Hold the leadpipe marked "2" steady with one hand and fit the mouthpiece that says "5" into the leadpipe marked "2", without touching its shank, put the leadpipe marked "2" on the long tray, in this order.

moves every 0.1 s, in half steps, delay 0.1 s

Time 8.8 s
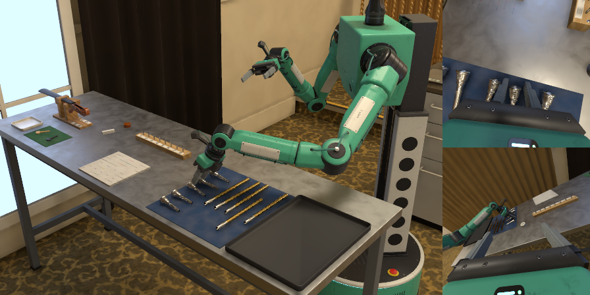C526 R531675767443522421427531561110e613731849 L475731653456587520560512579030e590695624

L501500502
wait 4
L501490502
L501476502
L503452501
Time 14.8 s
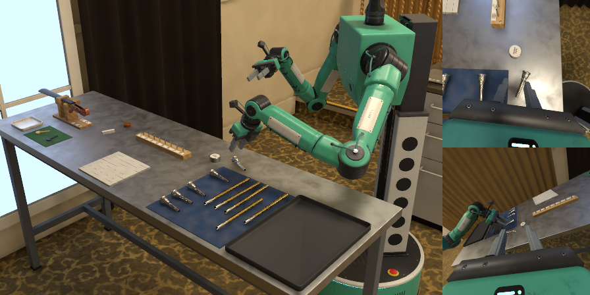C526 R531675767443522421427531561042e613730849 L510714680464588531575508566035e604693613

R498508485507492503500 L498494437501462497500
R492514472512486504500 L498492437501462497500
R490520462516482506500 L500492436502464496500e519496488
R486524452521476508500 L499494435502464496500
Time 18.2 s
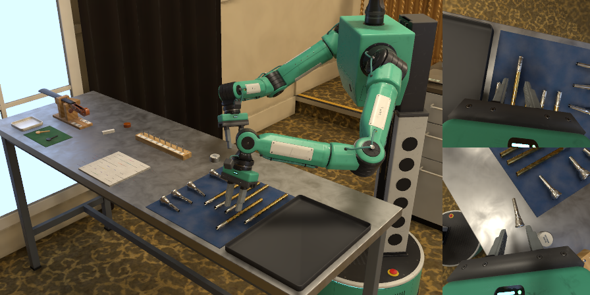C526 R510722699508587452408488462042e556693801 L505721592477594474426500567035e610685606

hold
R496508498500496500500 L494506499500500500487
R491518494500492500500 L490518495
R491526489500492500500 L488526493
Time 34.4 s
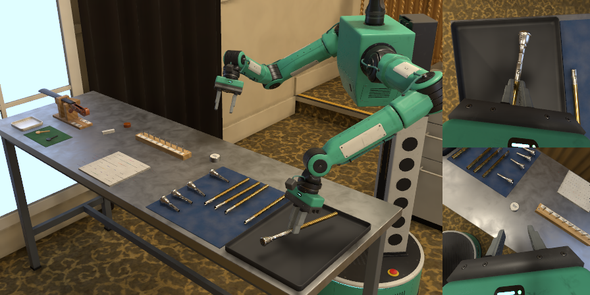C526 R499696729478581445403476504050e557693828 L548722561469593481448500585012e646627589

L502530503
L502520503
L504512502
L504504502
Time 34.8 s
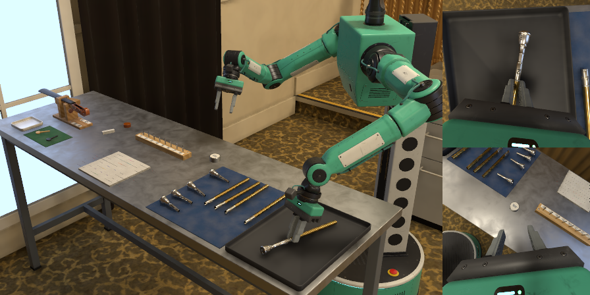C526 R499696729478581445403476504050e557693829 L548730561469593481447500585012e645633588

hold
L501498502
hold
L501498502500498500528
hold
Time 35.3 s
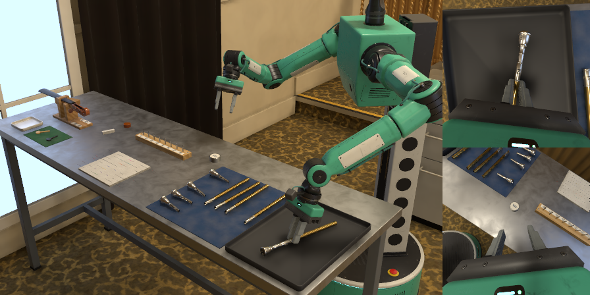C526 R499696729478581445403476504050e557693828 L548731561469593480447500585012e645634588

hold
hold
hold
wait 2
L505486504
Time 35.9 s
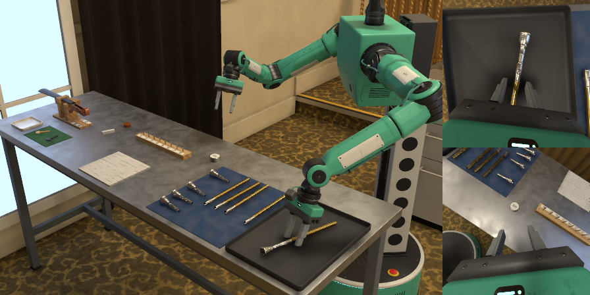C526 R499695729478581445403476504050e557693828 L548731561469593480447500585040e645634588

L509476506
L513462509
L514450510
L516438511
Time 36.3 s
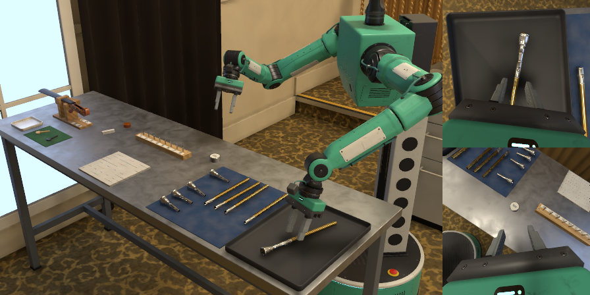C526 R499696729478581445403476504050e557693828 L549727562469593480447500585040e646629589

L520430513
L523424514
L520426513
L518436513
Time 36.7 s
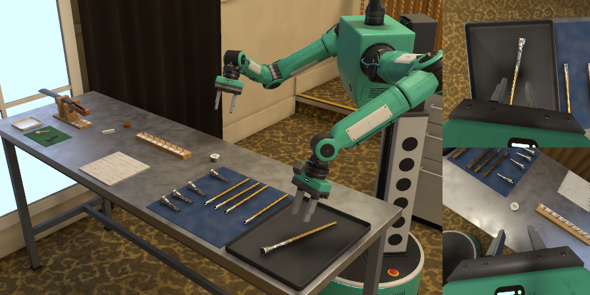C526 R499696729478581445403476504050e557693828 L553712564469593480447500585040e649614592

L516446511
L513460509
L509470506
L505484504
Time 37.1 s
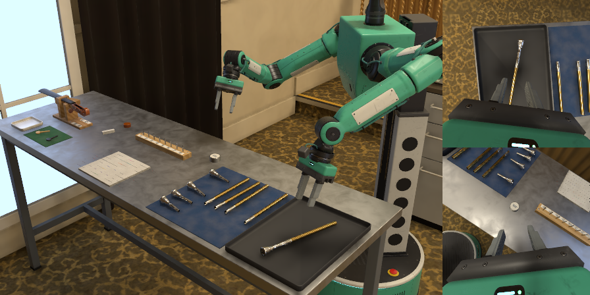C526 R499696729478581445403476504050e557693828 L556701566469593480447500585040e653604596

hold
hold
hold
hold
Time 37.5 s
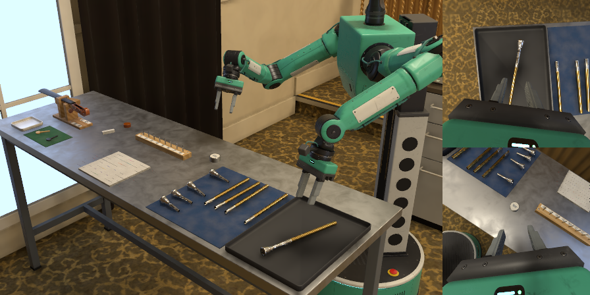C526 R499696729478581445403476504050e557693828 L556699566469593480447500585040e653603596

hold
hold
hold
hold
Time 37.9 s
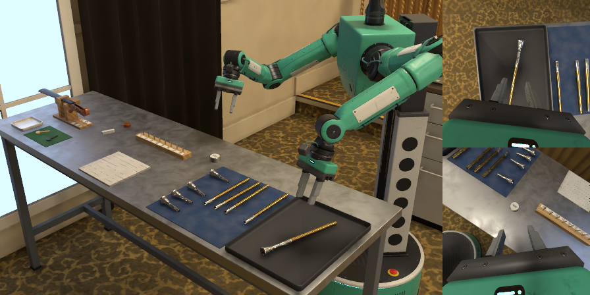C526 R499695729478581445403476504050e557693828 L556699566469593480447500585040e653603596

hold
hold
hold
hold
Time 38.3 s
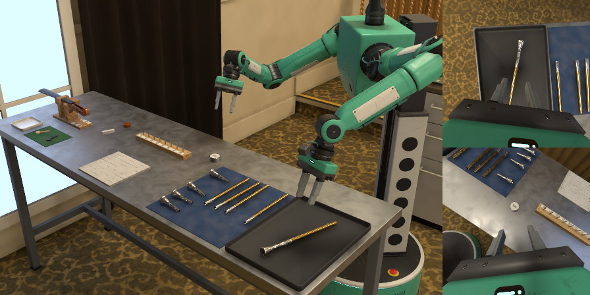C526 R499696729478581445403476504050e557693828 L556699566469593480447500585040e653603596

done
